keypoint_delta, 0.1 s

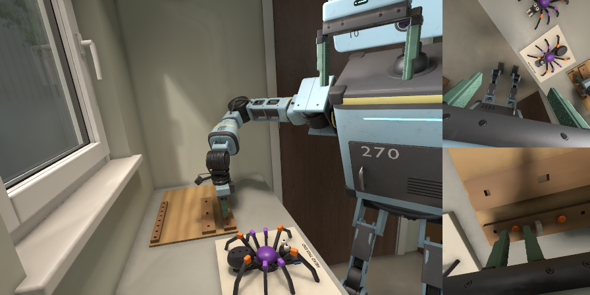R -41 474 797, 1 100 0, -10 0 99, 24. L 233 18 407, 0 100 0, -74 0 68, 110. Base. Camera 1290, -3 27 96, 99 12 0

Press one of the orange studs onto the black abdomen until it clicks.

R500510500499500499498501499 L500500500 B500500500
